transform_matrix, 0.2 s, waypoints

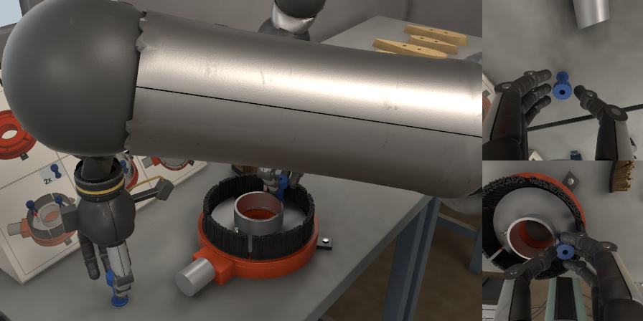R 426 -24 91, -1 -1 -100, -1 -100 1, 22, tips 0 -16 144, 23 6 143, 0 23 147, -23 7 143. L 547 249 51, 1 0 -100, -84 55 -1, 34, tips 0 26 145, 23 -25 146, 0 -25 147, -23 -25 147. Base. Camera 121 671 593, 40 -75 -53, -88 -48 0
right matrix: 1.000 -0.008 -0.009 0.426 -0.008 -1.000 -0.011 -0.024 -0.009 0.011 -1.000 0.091; gripper: 0.022; thumb: 0.000 -0.016 0.144; index: 0.023 0.006 0.143; middle: 0.000 0.023 0.147; ring: -0.023 0.007 0.143
left matrix: -0.550 -0.835 0.005 0.547 -0.835 0.550 -0.004 0.249 0.000 -0.007 -1.000 0.051; gripper: 0.034; thumb: 0.000 0.026 0.145; index: 0.023 -0.025 0.146; middle: 0.000 -0.025 0.147; ring: -0.023 -0.025 0.147
base: 0.000 0.000 0.000

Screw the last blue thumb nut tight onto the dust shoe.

right matrix: 0.882 -0.470 -0.013 0.426 -0.470 -0.882 -0.015 -0.027 -0.004 0.019 -1.000 0.091; gripper: 0.007; thumb: 0.000 -0.011 0.142; index: 0.023 0.013 0.145; middle: 0.000 0.014 0.144; ring: -0.023 0.014 0.145
left matrix: -0.550 -0.835 0.006 0.547 -0.835 0.550 -0.003 0.248 -0.001 -0.006 -1.000 0.051; thumb: 0.000 0.027 0.145
